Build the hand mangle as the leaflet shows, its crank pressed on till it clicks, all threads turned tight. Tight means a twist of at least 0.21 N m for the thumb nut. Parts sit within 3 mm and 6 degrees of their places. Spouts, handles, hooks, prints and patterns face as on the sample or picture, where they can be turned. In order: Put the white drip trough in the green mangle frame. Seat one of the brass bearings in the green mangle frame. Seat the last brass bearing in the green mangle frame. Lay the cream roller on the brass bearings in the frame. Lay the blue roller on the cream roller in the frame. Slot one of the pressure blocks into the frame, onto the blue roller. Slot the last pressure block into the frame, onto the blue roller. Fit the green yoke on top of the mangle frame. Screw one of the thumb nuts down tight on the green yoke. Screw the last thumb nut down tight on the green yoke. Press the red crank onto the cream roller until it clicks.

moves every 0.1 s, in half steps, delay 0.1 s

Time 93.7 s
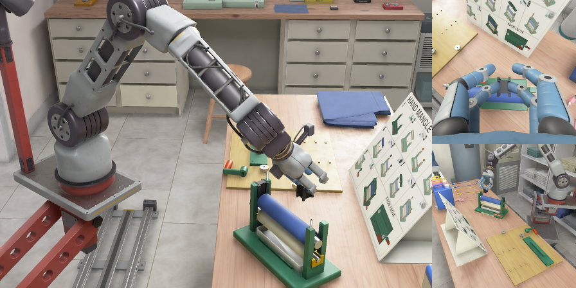C528 R556674523553577535555500417028t519478646i518522646m482512643r482487643e456581555

R521486417500508500500
R516498441
R508506465499504499500
R503506486
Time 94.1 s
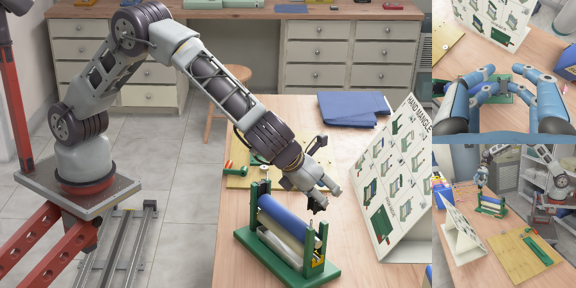C528 R559674512554577534553500415028t519478646i518522646m482512643r482487643e459587548

R502502496
hold
hold
hold
R500512500500498500500
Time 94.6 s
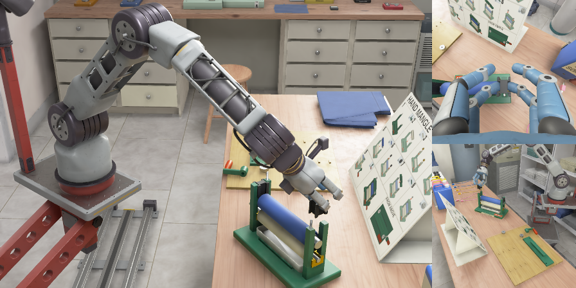C528 R559674511555577533552499415028t519478646i518522646m482512643r482487643e459587548

R503524500500496500500
R504538499
R503544500500498500500
R500548500
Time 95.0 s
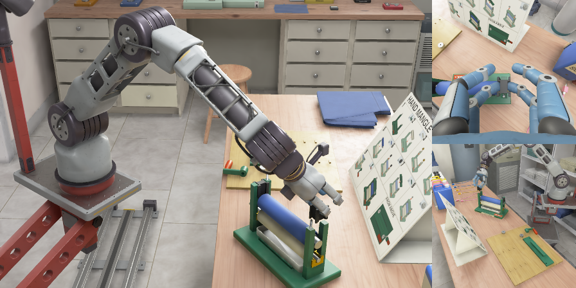C528 R560680511554577534554499416028t519478646i518522646m482512643r482487643e462590546

R500546500
R501538499
R501530499
R500520500
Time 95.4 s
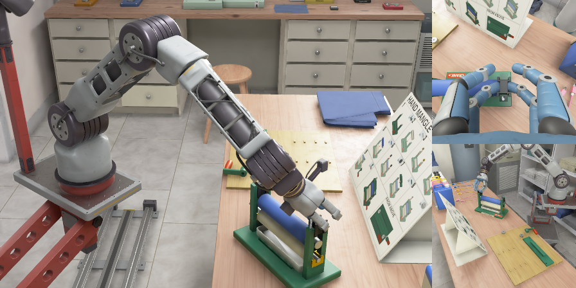C528 R560690511554577534554500416028t519478646i518522646m482511643r482487643e464594544

R500516500
R500510500
hold
hold
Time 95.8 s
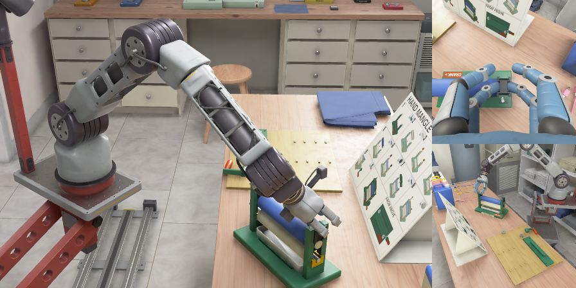C528 R560692512554577534554500416028t519478646i518522646m482511643r482487643e464594543

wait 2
Rm500509498r500491499
Rm500508498r500492498
Rm500508498r500492498
Rm500512501r500489500
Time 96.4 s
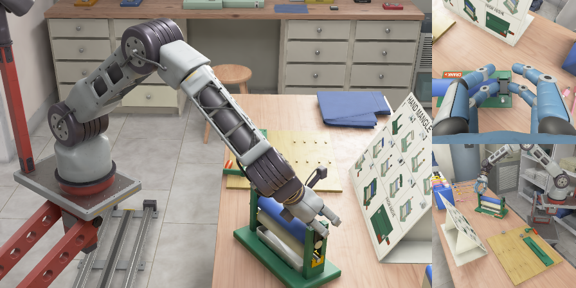C528 R560692511554577534554500416028t519478646i518522646m482518640r482481641e464594543

Rm500507504r500495503
Rm500501503r500500503
Rm500497503r500503503
Rm500498503r500502503
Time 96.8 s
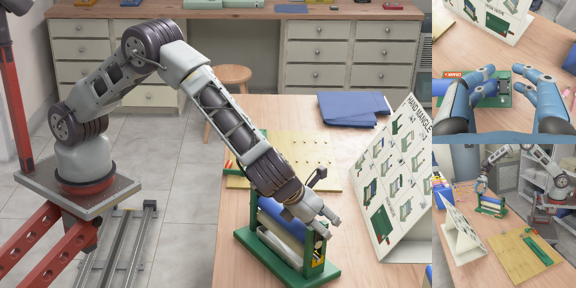C528 R560692511554577534554499416028t519478646i518522646m482523644r482477645e464594543

hold
hold
hold
R500486500
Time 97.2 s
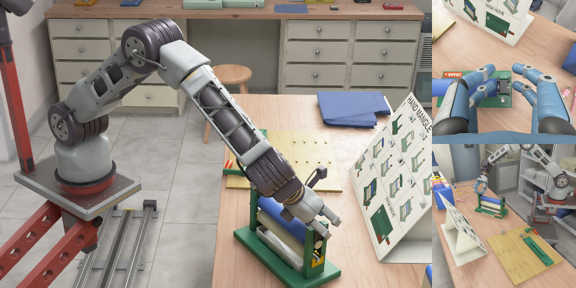C528 R560692511554577534554499416028t519478646i518522646m482523646r482477647e464594543

R500472506
R495464530499496501500
R489464562499492501500
R486476587499490501500
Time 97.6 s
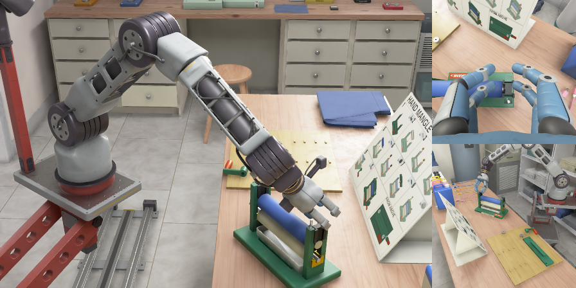C528 R558684521552577536557499418028t519478646i518522646m482523647r482477647e462589548

R484492600497488503500
R484502606497486503500
R482506607497484503500
R482508607498484504500
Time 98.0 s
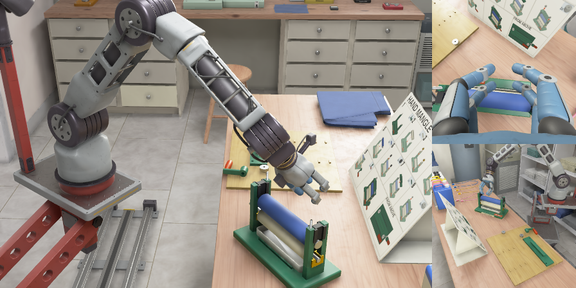C528 R555685541548579538564498424028t519478646i518522646m482523647r482477647e460581559

R484508606500484503500
R484510606499484501500
R484510606499482501500
R484508606500482503500
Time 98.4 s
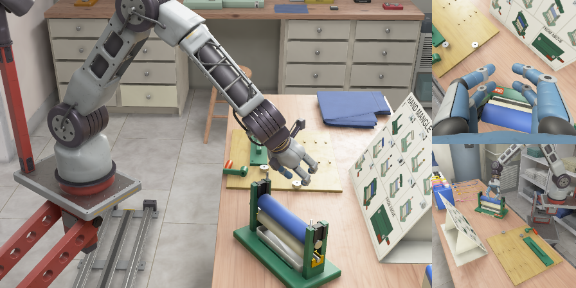C528 R552687564541580543573498432028t519478646i518522646m482523647r482477647e459577570

R484508606500482503500
R484510606499480501500
R484510606499480501500
R484508606501482501500
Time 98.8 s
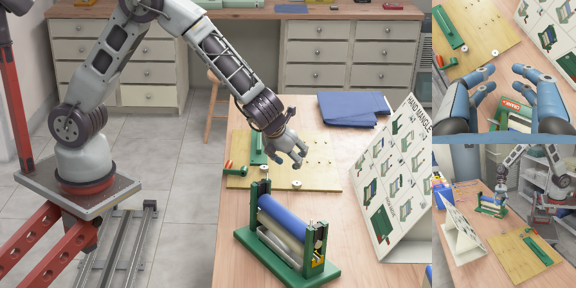C528 R548689588534581547582499443028t519478646i518522646m482523647r482477647e459575579

R484508606501482501500
R482510604501480501500
R484508606503480500500
R484510606503480500500
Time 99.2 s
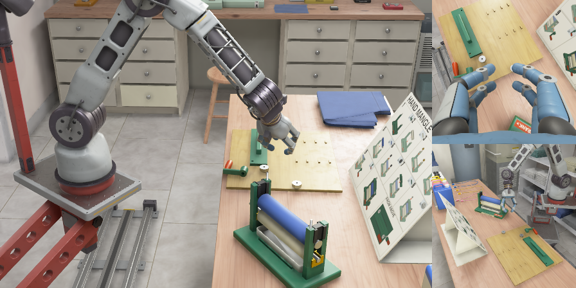C528 R545691611526581552589500455028t519478646i518522646m482523647r482477647e460574588

R482510607501482499500
R484510606503482500500
R484508606503482500500
R485510604503482500500
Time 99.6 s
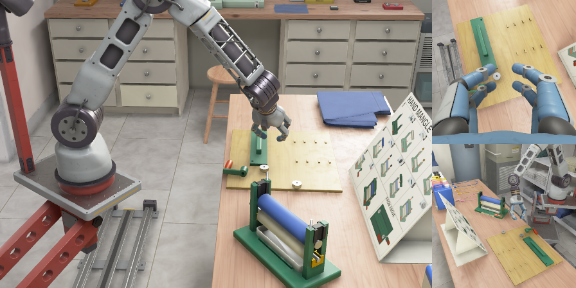C528 R541693635519581556595500468028t519478646i518522646m482523647r482477647e463575598

R484510606504482499500
R482514604504484499500
R482520604504484499500
R487530600504484499500
